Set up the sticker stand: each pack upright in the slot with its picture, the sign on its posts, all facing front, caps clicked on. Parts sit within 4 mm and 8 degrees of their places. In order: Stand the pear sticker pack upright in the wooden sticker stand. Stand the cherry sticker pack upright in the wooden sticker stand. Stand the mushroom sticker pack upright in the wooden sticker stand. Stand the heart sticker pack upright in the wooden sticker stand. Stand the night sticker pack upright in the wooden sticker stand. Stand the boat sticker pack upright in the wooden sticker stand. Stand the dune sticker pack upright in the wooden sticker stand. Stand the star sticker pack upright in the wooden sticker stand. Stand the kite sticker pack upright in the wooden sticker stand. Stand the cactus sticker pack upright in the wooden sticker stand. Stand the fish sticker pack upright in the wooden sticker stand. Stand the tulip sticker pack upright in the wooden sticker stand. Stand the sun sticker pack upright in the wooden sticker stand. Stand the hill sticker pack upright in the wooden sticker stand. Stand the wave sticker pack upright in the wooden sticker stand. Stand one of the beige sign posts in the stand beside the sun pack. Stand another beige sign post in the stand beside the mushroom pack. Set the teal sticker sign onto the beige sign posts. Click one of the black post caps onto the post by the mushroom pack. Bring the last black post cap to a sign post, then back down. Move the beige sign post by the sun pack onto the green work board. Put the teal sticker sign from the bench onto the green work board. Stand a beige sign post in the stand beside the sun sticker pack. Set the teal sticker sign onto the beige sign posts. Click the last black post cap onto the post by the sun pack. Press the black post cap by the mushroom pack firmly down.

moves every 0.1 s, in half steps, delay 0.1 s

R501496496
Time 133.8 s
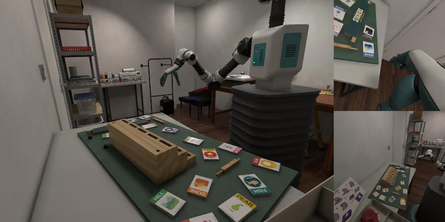C517 R504544552500600500402500481096t515488623i521606624m504606625r487607622l472604602e586545580

Rm500498500
Ri498500500m500481499r500489501l500498501
R500498498i496500500m500456485r500458494l502476507
Ri495500500m502445462r502437467l506446496
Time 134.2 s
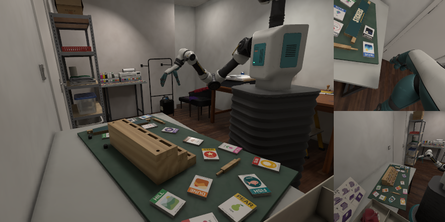C517 R504544552500600500402500481086t515488623i518605624m504572617r487577620l473589608e586545580

Rm502459456r503450448l507439468
Ri498500500m502483469r502477457l505462455
Rl501489465
Rm500499494l500500486
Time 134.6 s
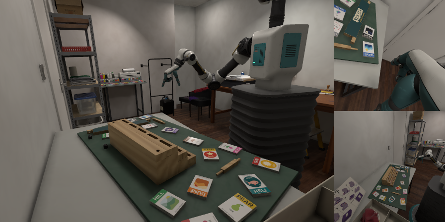C517 R504544552500600500402500481072t515488623i516605624m506544579r490539571l479538566e586545580

Rt500501500i500499500m500500496r500501495l500501494
R501498490500496502500t500512501i500489501m500500497
R499498479499492504500t500514501i500488501
R496502458498482508500t500515501i500485501
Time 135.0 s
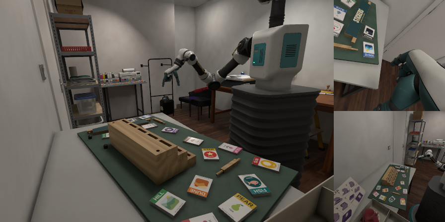C517 R504544551499600500402499479057t515498624i516595625m506544575r490540567l478539560e586546579

R494502434497472514500t500506501i500493501m500500499l501500499
R490506409495460519500t501521500i501478500m500500497r500500497l501500498
R489508390494450525500t500508500i500493500m500500499r500500499l500500499
R488510377494444530500t501521498i501481498m500500498r500500498l500500498
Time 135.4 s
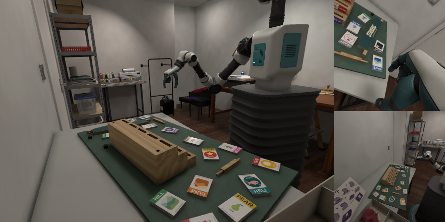C517 R502546536488599495411487456030t516515625i516577626m506544573r490540565l479539559e585554566

R489512373494444531500t499492499i499510499m500500502r500500501l500500501
R490512371494446531500
R489512373494446531500i499513500
R489512373494448531500
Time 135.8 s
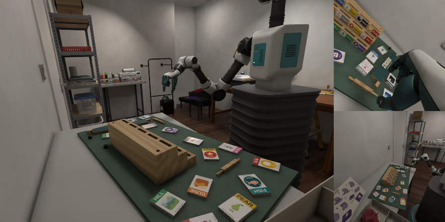C517 R499548511472595484437469429041t515509624i515586625m506544574r490540566l479539559e585562545

R492512372493448533500
R493512383494454531500
R494510395496460530500
R495506422498470522500
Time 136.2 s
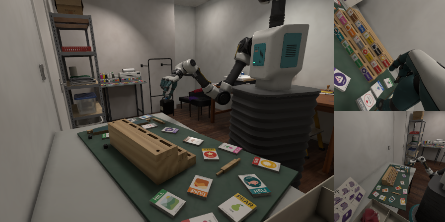C517 R496551488460587470470457415043t515507624i515586625m506544575r490540566l479539560e585563527

R499502446498480516500
R501500471498490508500
hold
hold
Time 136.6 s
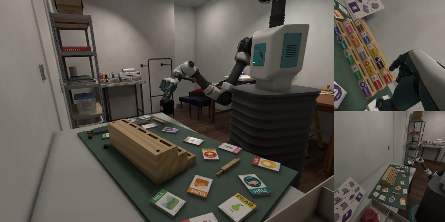C517 R496551480457583465481454413043t515507624i515586625m506544575r490540566l479539560e586563521

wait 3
R503496497
R505494497
hold
hold
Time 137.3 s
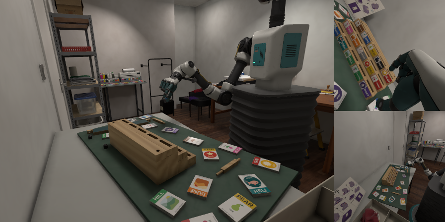C517 R496551480458584465481454413043t515507624i515586625m506544575r490540566l479539560e586563521

hold
B500500501
B502501506
B504504515
B507507527
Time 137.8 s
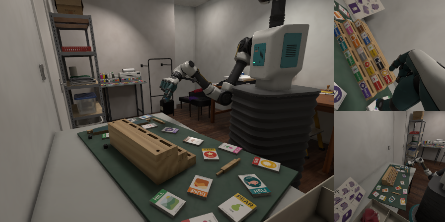C517 R496551479458583465482454413043t515507624i515586625m506544575r490540566l479539560e584563520

B510510538
B512512547
B514515556
B516517565
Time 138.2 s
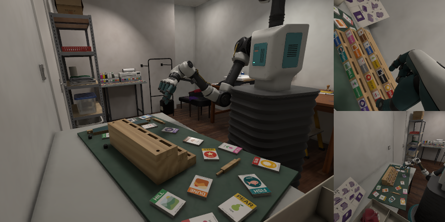C517 R495551458462584460492454412043t515507624i515586625m506544575r490540566l479539560e577563507

B518518572
B519520578
B520521580
B521522584
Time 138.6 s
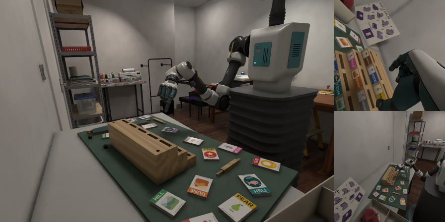C517 R498551420471584453510454412043t515507624i515586625m506544575r490540566l479539560e569563485

B521522585
B521522584
B520522582
B520521580
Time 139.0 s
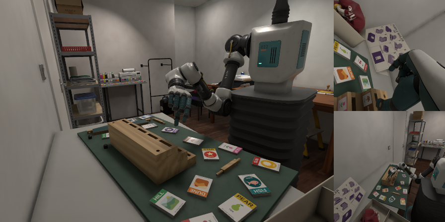C517 R514551373485584447533454418043t515507624i515586625m506544575r490540566l479539560e565563458

B518519574
B517518569
B515516561
B513513552
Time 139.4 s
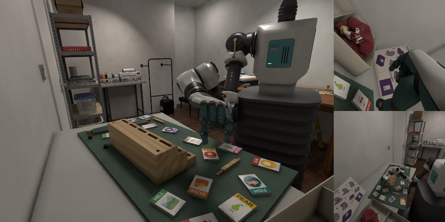C517 R532551346495584445548454425043t515507624i515586625m506544575r490540566l479539560e567563436

B511511543
B509508533
B506505522
B503503511
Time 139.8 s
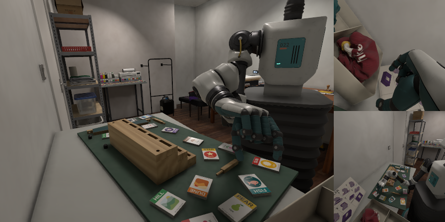C517 R546551330501584445556454431043t515507624i515586625m506544575r490540566l479539560e569563426

hold
hold
hold
hold
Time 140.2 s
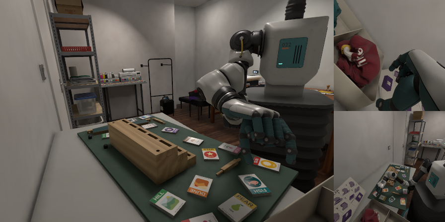C517 R547551329501584445557454432043t515507624i515586625m506544575r490540566l479539560e569563425

hold
R501506502506500501500
R500516508512500501500
R496534517525500500500
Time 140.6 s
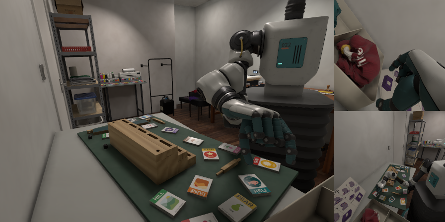C517 R547552329501585447557456431043t515507624i515586625m506544575r490540566l479539560e569562424

R492552525537502499500
R488572532549502500500
R489582534554502499500
R489582534551502501500
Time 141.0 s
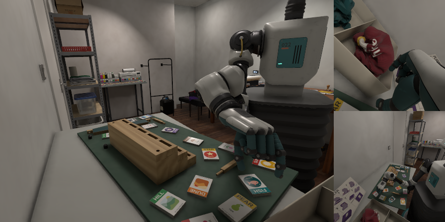C517 R544566336501597475556478420043t515507624i515586625m506544575r490540566l479539560e569561422

R492574531545502501500
R495562521531502502500
R498550514518502501500
R500534506508500500500
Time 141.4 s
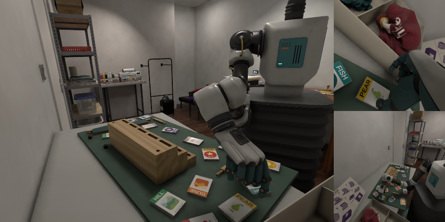C517 R543579341501600496555496417043t515507624i515586625m506544575r490540566l479539560e570560420

R501518502504500501500
R502504500
hold
hold
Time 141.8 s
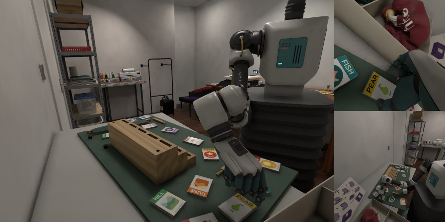C517 R542583342501600499555499416043t515507624i515586625m506544575r490540566l479539560e570560420

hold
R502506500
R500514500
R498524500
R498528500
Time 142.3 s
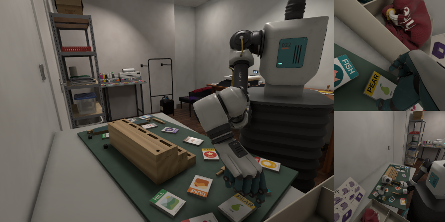C517 R542585341500600499555499416043t515507624i515586625m506544575r490540566l479539560e570561421

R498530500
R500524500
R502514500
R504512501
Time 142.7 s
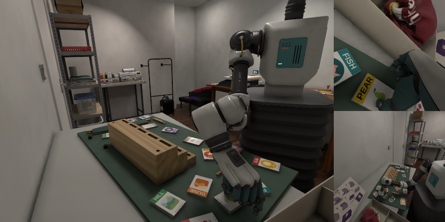C517 R541589341500600499555499416044t515507624i515586625m506544575r490540566l479539560e570561422

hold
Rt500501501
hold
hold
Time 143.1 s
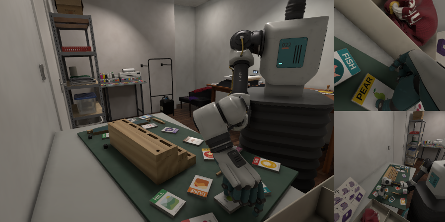C517 R541589341500600499555500416044t515506624i515586625m506544575r490540566l479539560e570561421

Rt500502501
R501508502
R503502503
R502488507
R501468511497502497500
R499450520
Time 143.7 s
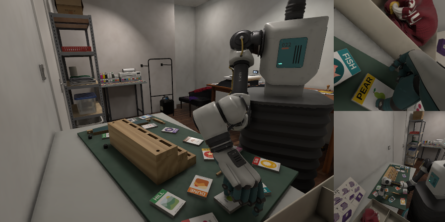C517 R541588341500600500555500416042t515508625i515586625m506544575r490540566l479539560e570561422

R500446533498504500500t500499499
R501460537500506500500
R503486530
R502506517
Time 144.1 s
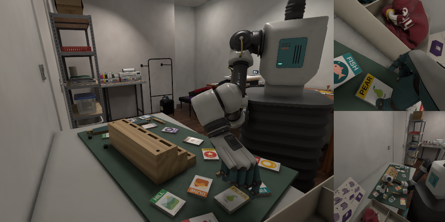C517 R541580347500600498552498415043t515507624i515586625m506544575r490540566l479539560e569563426

R500512506
R500508500
hold
hold
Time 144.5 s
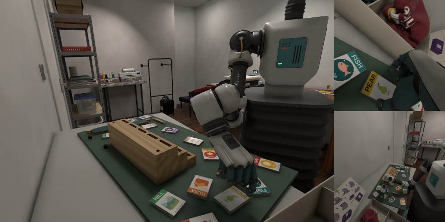C517 R541583348501600499552498415043t515507624i515586625m506544575r490540566l479539560e569563427

R503496503
hold
hold
R502506500
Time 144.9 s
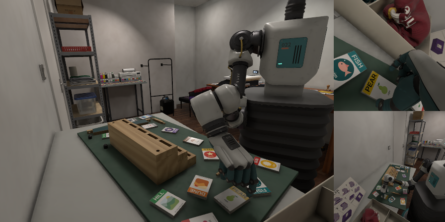C517 R541583349501600499552498415043t515507624i515586625m506544575r490540566l479539560e569564427

R502514500
R504524501
R504528501
R504528501
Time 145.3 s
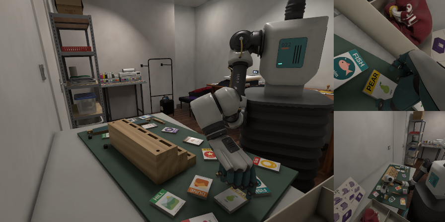C517 R541587349501600499552499415043t515507624i515586625m506544575r490540566l479539560e569564428

R502522500
R502516500
R502510500
hold
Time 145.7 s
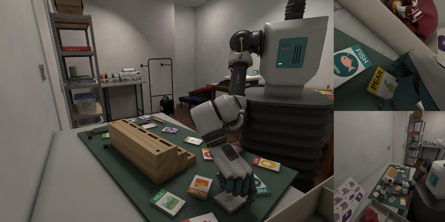C517 R541591349501600499552499415043t515507624i515586625m506544575r490540566l479539560e570565429

hold
hold
Rt500505500i500494500
R504498501
R502498500500500498500t500505500i500494500
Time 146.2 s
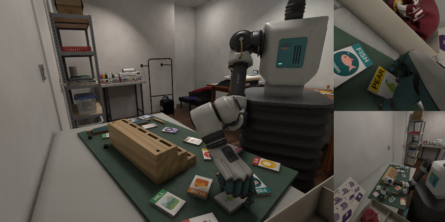C517 R541591349501600499552499415038t515510624i515582625m506544575r490540566l479539560e570565429

R502498500503500497500t500504500i500495500
Rt501500500i500499500
Rt501505500i501494500m500500499r500500499l500500499
R502496500500500498500t501511499i501489499m500500497r500500497l501500497
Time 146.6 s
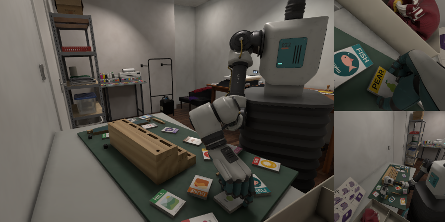C517 R541591349503600500552499415036t515511624i515580625m506544574r490540566l478539559e569564429

Rt500515499i501486499
Rm500500497r500500497l501501497
Rt500516498i501485498m500500497r500500497l501501498
Rm500500497l500500498
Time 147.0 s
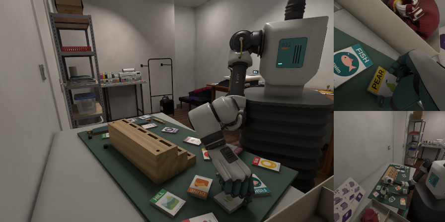C517 R541591349503600500552499415034t515513624i515579626m506544570r490540562l479540556e569564429

R502494500m500500497r500500497l500500498
R504488501
R501478502500504500500t501515498m500500497r500501497l500501498
R497466503500508500500
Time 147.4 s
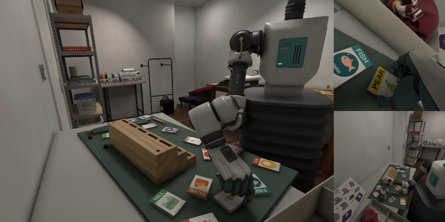C517 R541590349503600500551498414033t515513624i515579626m506544567r490540559l479540553e569564429

R489456510498518500500m500500497r500501498l500501498
R480452515494532499500
R471450526490548498500m500501498r500501499l500501499
R462446536486560497500
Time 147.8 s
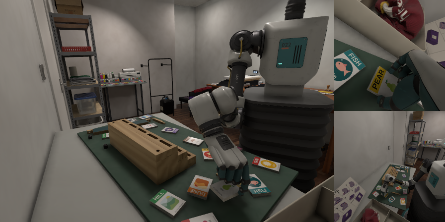C517 R537582351504600496534495406034t515513624i515579626m506544564r490541557l478541551e567566433

R458440541483566494500
R455436546479570493500m500500499r499501499
R453436548477570492500
R453440548475570492500
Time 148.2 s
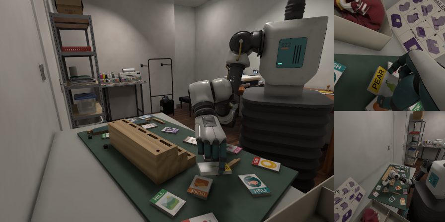C517 R527569360503598479483480404034t515513624i515579626m506545563r490542556l478542551e564569448

R451444547474568489500
R449448547474568489500
R444456548472566489500
R442464547471566486500
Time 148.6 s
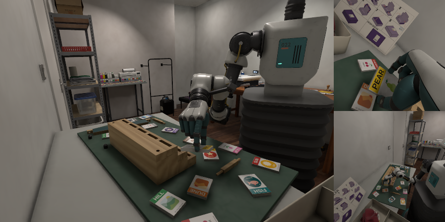C517 R517560368499593463446468422034t515513624i515579626m506545563r490542556l478542551e562569461

R440474549471564486500
R440480549469564486500
R441486551469562486500
R443492553469562486500
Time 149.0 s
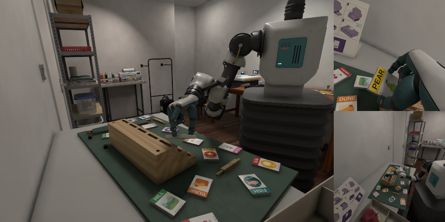C517 R505556377489584447417463459034t515513624i515579626m506545563r490542556l478542551e559567475

R446492556468560488500
R446490558465560491500
R448488559463558492500
R448484559460558494500
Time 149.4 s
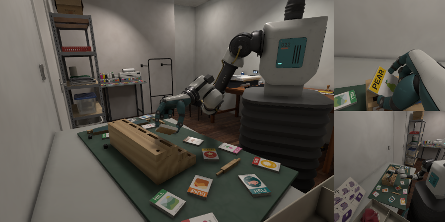C517 R494553388472572437406465502034t515513624i515579626m506545563r490542556l478542551e556563485

R448482559458558495500
R446480558455558499500
R445484560452556500500
R444486558452554502500
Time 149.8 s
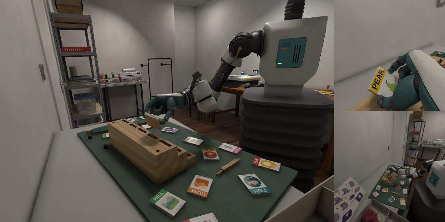C517 R482550399448553433415474545034t515513624i515579626m506545563r490542556l478542551e552559491

R449490555454550503500
R455496548460544504500
R468506535470532505500
R479516524481520503500
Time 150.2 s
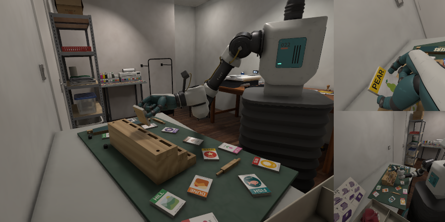C517 R472548409429534439432488572034t515513624i515579626m506545563r490542556l478542551e549557491

R491518512489510501500
R497514503496506501500
R500508498
hold
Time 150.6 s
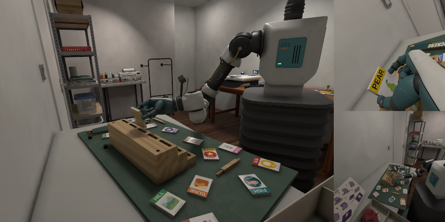C517 R471552411425531441436492576034t515513624i515579626m506545563r490542556l478542551e550558491

hold
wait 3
R501498496
hold
hold
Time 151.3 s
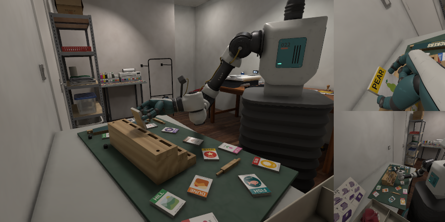C517 R470552410425531441436491576034t515513624i515579626m506545563r490542556l478542551e550559490

hold
R502506500
R502514500502500499500
R502516500
R500508498
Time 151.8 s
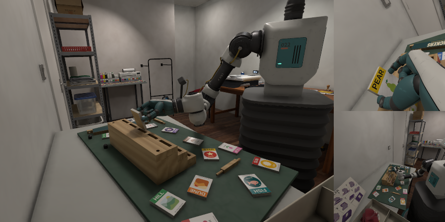C517 R470554411426532441436491576034t515513624i515579626m506545563r490542556l478542551e551559490

R498504493
R496502491
R498502491
R501502494
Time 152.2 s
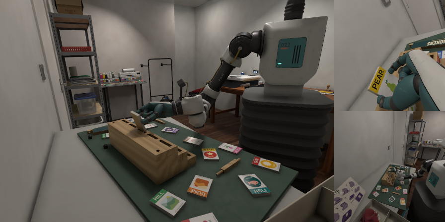C517 R470555410426532441436491576034t515513624i515579626m506545563r490542556l478542551e552560489

R505502497498500500500
R504502499495502497500
R501502502491504494500
R499504504488506491500
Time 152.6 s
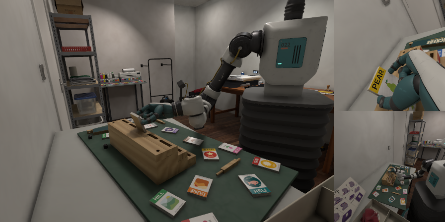C517 R470556410426532441437494577034t514513624i515579626m506545563r490542556l478542551e552560488

R506504510
R514502512
R519506513
R517510513
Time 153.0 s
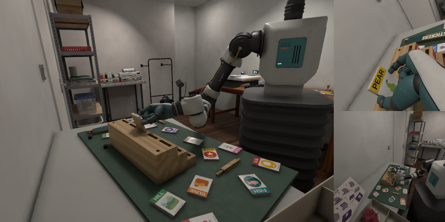C517 R471557412425532441438499579034t515513624i515579626m506545563r490542556l478542551e553560491

R513514507
R507514504
R504508499
hold
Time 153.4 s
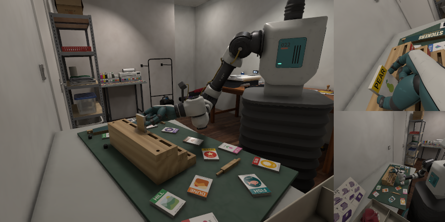C517 R473561414425532441438499579034t515513624i515579626m506545563r490542556l478542551e555560492

R502498499
R502498499500500498500
hold
hold
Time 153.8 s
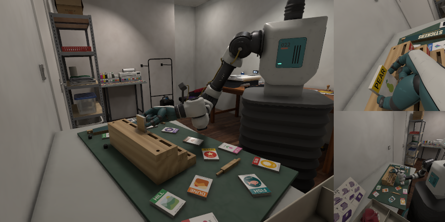C517 R473561414426532442438500579034t515513624i515579626m506545563r490542556l478542551e555560492

hold
Rt500507499i500492499
R502496499t501500500i500499500
R508492502t500498500i500502500
R515484506502498499500t500496500i500504500
R527472509504496499500t500494500i500507500m500499503r500499502l500499501
